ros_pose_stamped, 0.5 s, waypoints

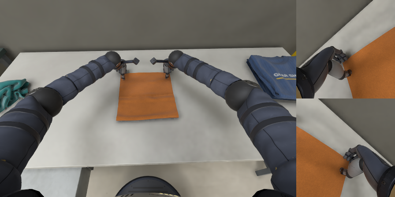R 736 -108 816, 1 0 -100, 100 3 1, 34, tips 15 23 124, 21 72 125, 4 72 125, -13 69 122, -28 72 109. L 726 144 819, 0 0 -100, -100 -3 0, 37, tips 15 -21 125, 21 -73 125, 4 -73 125, -12 -73 122, -28 -75 110. Base. Head 0 54. Camera 122 0 1408, 59 0 -81, 0 -100 0
right_pose: {position: {x: 0.7355, y: -0.1081, z: 0.8165}, orientation: {x: 0.698, y: 0.716, z: 0.002, w: 0.001}}
right_gripper: {position: 0.0341}
right_thumb: {thumb_x: 0.0152, thumb_y: 0.0229, thumb_z: 0.1239}
right_index: {index_x: 0.0209, index_y: 0.0719, index_z: 0.1248}
right_middle: {middle_x: 0.0040, middle_y: 0.0720, middle_z: 0.1251}
right_ring: {ring_x: -0.0125, ring_y: 0.0694, ring_z: 0.1218}
right_little: {little_x: -0.0277, little_y: 0.0719, little_z: 0.1093}
left_pose: {position: {x: 0.7263, y: 0.1439, z: 0.8185}, orientation: {x: -0.719, y: 0.695, z: -0.002, w: 0.000}}
left_gripper: {position: 0.0368}
left_thumb: {thumb_x: 0.0150, thumb_y: -0.0209, thumb_z: 0.1245}
left_index: {index_x: 0.0209, index_y: -0.0728, index_z: 0.1253}
left_middle: {middle_x: 0.0040, middle_y: -0.0726, middle_z: 0.1251}
left_ring: {ring_x: -0.0123, ring_y: -0.0730, ring_z: 0.1217}
left_little: {little_x: -0.0276, little_y: -0.0747, little_z: 0.1096}
base: {forward: 0.0000, left: 0.0000, turn_left: 0.000}
head: {pan: 0.000, tilt: 0.942}

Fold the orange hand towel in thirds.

right_pose: {position: {x: 0.7355, y: -0.1080, z: 0.8113}, orientation: {x: 0.698, y: 0.716, z: 0.001, w: 0.000}}
right_gripper: {position: 0.0307}
right_thumb: {thumb_x: 0.0152, thumb_y: 0.0245, thumb_z: 0.1242}
right_index: {index_x: 0.0209, index_y: 0.0699, index_z: 0.1258}
right_middle: {middle_x: 0.0040, middle_y: 0.0707, middle_z: 0.1255}
right_ring: {ring_x: -0.0125, ring_y: 0.0664, ring_z: 0.1218}
right_little: {little_x: -0.0278, little_y: 0.0678, little_z: 0.1094}
left_pose: {position: {x: 0.7273, y: 0.1440, z: 0.8142}, orientation: {x: -0.719, y: 0.695, z: -0.001, w: 0.000}}
left_thumb: {thumb_x: 0.0145, thumb_y: -0.0203, thumb_z: 0.1241}
left_index: {index_x: 0.0209, index_y: -0.0730, index_z: 0.1251}
left_middle: {middle_x: 0.0040, middle_y: -0.0725, middle_z: 0.1251}
left_ring: {ring_x: -0.0129, ring_y: -0.0728, ring_z: 0.1213}
left_little: {little_x: -0.0275, little_y: -0.0747, little_z: 0.1097}
head: {pan: 0.000, tilt: 0.940}
